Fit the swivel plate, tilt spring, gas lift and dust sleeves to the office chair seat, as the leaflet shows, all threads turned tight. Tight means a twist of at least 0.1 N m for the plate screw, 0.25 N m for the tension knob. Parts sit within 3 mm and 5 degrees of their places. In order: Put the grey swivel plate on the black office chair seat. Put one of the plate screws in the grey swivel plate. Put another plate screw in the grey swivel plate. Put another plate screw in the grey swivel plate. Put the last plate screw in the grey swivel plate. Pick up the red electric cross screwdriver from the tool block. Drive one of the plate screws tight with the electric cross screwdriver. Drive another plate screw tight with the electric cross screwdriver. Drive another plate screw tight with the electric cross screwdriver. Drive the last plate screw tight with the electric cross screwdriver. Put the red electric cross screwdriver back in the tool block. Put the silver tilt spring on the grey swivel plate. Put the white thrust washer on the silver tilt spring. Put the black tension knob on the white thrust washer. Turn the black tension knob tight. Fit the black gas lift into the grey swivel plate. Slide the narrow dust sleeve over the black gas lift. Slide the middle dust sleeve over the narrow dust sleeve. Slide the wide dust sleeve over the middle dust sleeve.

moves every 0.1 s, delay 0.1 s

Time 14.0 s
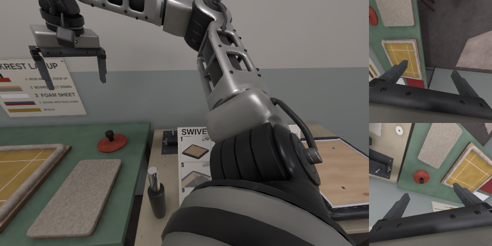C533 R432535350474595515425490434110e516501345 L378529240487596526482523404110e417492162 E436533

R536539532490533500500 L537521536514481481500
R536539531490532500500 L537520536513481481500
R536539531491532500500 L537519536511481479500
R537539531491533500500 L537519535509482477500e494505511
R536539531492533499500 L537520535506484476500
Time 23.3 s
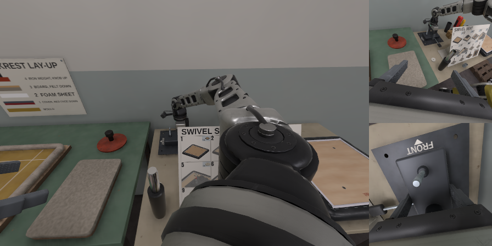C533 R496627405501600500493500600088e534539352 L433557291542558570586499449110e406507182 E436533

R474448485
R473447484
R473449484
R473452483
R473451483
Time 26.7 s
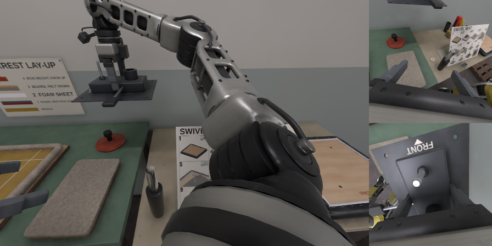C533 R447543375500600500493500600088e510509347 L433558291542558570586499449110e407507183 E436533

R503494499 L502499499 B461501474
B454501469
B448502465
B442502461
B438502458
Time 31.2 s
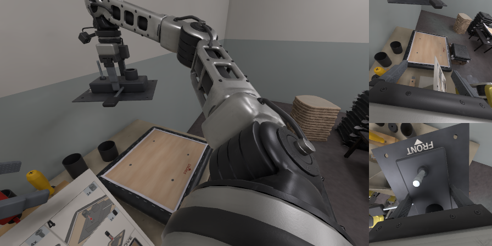C533 R447543375500600500493500600088e510509347 L433557291542558570586499449110e406507183 E436533

hold
hold
R503499498500494500500
R505504497500488500500
R507508496500485500500
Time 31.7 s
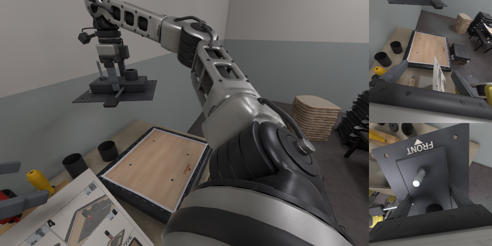C533 R447543375500600500489500599088e510510348 L433557291542558570586499449110e406507183 E436533

R508509495500483500500
R508509495500481500500
R508509496499481500500
R508510496499482500500
R508510496500482500500
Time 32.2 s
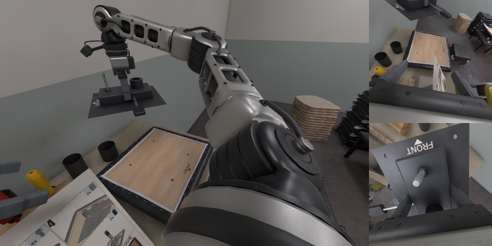C533 R451551374500600500457500590088e517514350 L433557291542558570586499449110e406507183 E436533

R508510496500482500500
R508510496500482499500
R508510496500482499500
R507509496500482500500
R508510496500482500500
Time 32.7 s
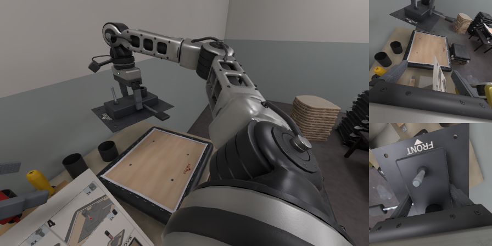C533 R455561372500600500428500569088e523519352 L433557291542558570586499449110e406507183 E436533

R508510496500482500500
R508510496500482500500
R508509496500482500500
R508510496500482499500e508503500
R507510496500482499500e507504500
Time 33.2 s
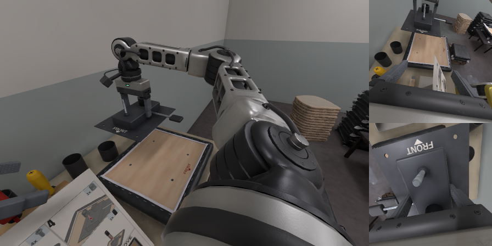C533 R459569370500600500408500539088e529524352 L433557291542558570586499449110e406507183 E436533

R507510496500482500500e508505500
R508509497500482500500e508505500
R508509496500482500500e508505500
R508510496500482500500e509502499
R508510496500482499500
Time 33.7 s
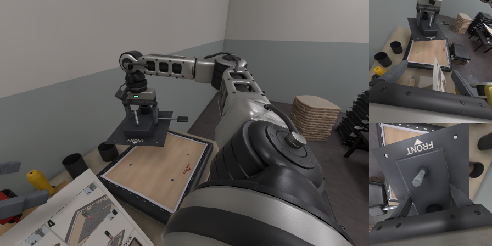C533 R463578369500600500400500503088e533527352 L433557291542558570586500449110e406507183 E436533

R507509496500481499500
R507510497500481500500
R508510497500482500500
R508510496500482500500
R508510496500482500500
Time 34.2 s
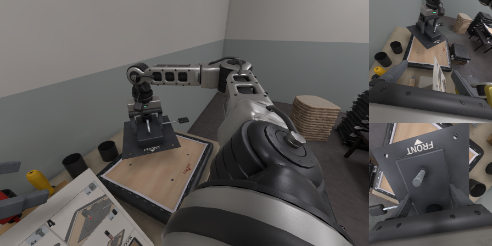C533 R467587367500600499406500467088e538529352 L433557291542558570586499449110e406507183 E436533

R508510496500482500500
R508510497500482500500
R507510497501482500500
R507510497501482500500
R508510496500482500500
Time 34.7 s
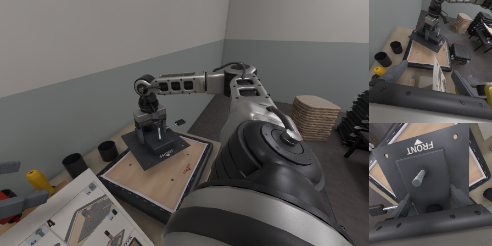C533 R471596366500600500424500435088e542532351 L433557291542558570586499449110e406507183 E436533

R508510496500482499500
R507510496500482500500
R507510497500483500500
R506512498501488500500
R503512498501493500500
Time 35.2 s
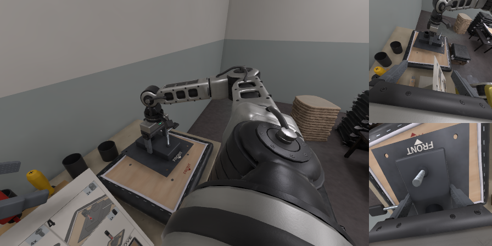C533 R475604364500600499451499413088e544534351 L433557291542558570586499449110e406507183 E436533

R501506499
hold
hold
hold
R500494499
R500495499
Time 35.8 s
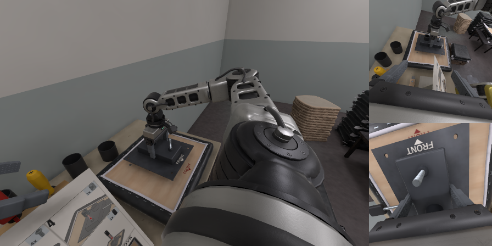C533 R476609364500600499457500410088e544535351 L433557291542558570586500449110e406507183 E436533

R500501499
R499508499501499500500
R499512499
R499512500
R501509500
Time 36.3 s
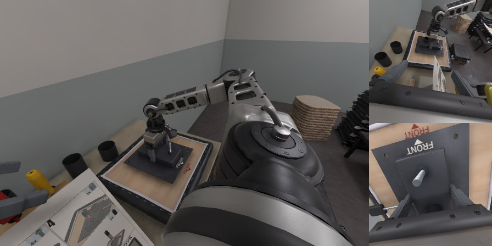C533 R476616364500600500457500410088e543535351 L433557291542558570586499449110e406507183 E436533

R500504499
R500499499
hold
R501495500501500500500
hold
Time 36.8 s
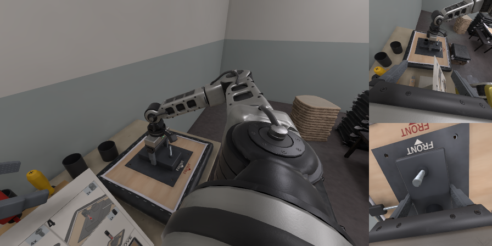C533 R476619364500600500457500410088e541536351 L433557291542558570586500449110e406507183 E436533

hold
R500494500
R500493501
R500494500
hold
R500495499
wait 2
R500496500e498498502
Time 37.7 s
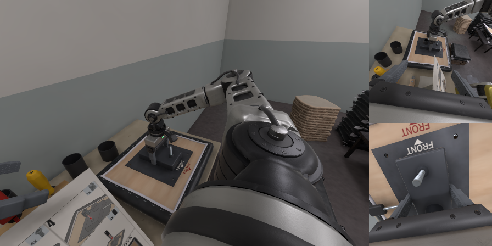C533 R476619364500600500457500410088e542536351 L433557291542558570586499449110e406507183 E436533

R499502500500500500522e497497501
R500502500
hold
hold
hold
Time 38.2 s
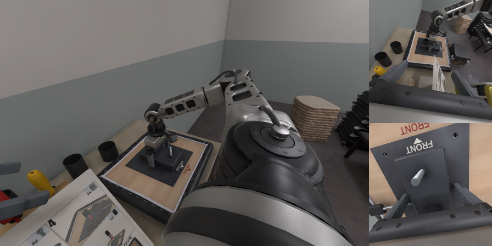C533 R475620365499600500457500410110e541536352 L433558291542558570586500449110e406507183 E436533

R501501499500500500500
hold
hold
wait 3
R500500501
hold
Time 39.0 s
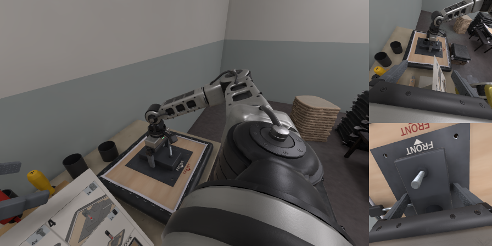C533 R476620364500600500457500410110e541536352 L433558291542558570586500449110e406507183 E436533

hold
hold
E508502
E532508
E565515
E594521
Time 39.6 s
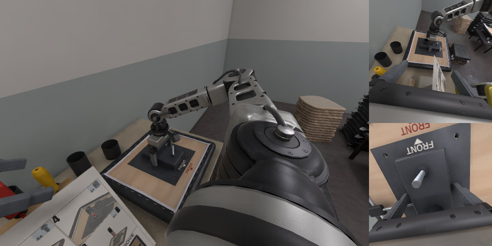C534 R481620366500600500454500411110e546536350 L436557294544558568584500446110e404507187 E438534

E608524
E602523
E576518
hold
hold
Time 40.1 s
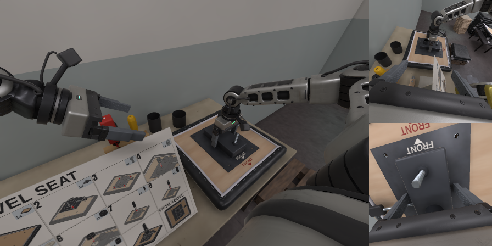C541 R551618359500600501416500445110e600533314 L476555319572558538547500412110e397504241 E467541

hold
hold
hold
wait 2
R500487500 L495494485
R500473500500500500460 L490488470
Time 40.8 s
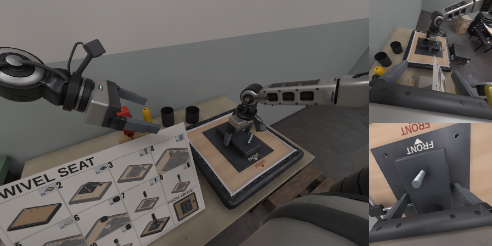C541 R559617356500600501413500451110e605533308 L482555320574558533541500409110e398504248 E471541

R499466499500500500460 L486484460
R499465500500500500460 L485483457
R497459500500500500460 L485483456
R493453498500502500461 L486484457
R485461495499514499500 L488487465
